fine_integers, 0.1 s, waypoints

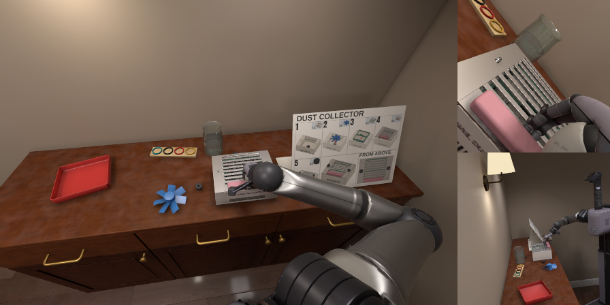R 391 -306 957, 4 -2 -100, 90 -44 5, 19, tips 13 22 104, 20 54 106, 6 54 105, -8 34 50. Base. Head -33 46. Camera 117 -47 1485, 58 -38 -72, -55 -83 0
39112,-30620,95652,26272,16405,369,1936,1280,2224,10423,1986,5407,10576,632,5434,10523,-847,3389,4995,0,0,0,-5845,7983

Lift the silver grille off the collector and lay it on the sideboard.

39102,-30611,96229,26253,16404,384,455,1561,4709,9451,1803,4050,10041,516,4279,10008,-848,3435,4917,-12,5,3,-5744,7952
